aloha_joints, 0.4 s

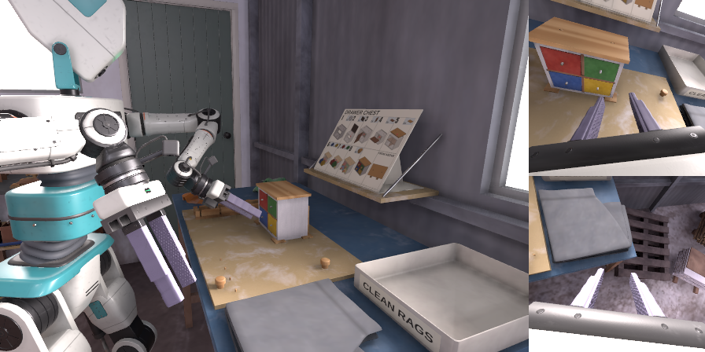R joints 104 80 -100 129 -112 80 49, 451 -363 183, 45 -14 -88, 0 -99 15, 55. L joints 94 23 -120 121 29 -96 -29, 519 138 119, 80 24 -55, 48 -80 35, 52. Torso joints 364. Base. Camera 601 -770 448, -5 97 -22, 100 5 0
[1.634, 0.395, -2.094, 2.117, 0.505, -1.671, -0.499, 0.40, 1.810, 1.388, -1.744, 2.254, -1.952, 1.400, 0.861, 0.43, 0.364, 0.000, 0.000, 0.000]

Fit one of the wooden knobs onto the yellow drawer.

[1.530, 0.430, -1.860, 2.092, 0.652, -1.520, -0.255, 0.40, 1.805, 1.389, -1.748, 2.255, -1.959, 1.394, 0.864, 0.43, 0.367, 0.000, 0.000, 0.000]
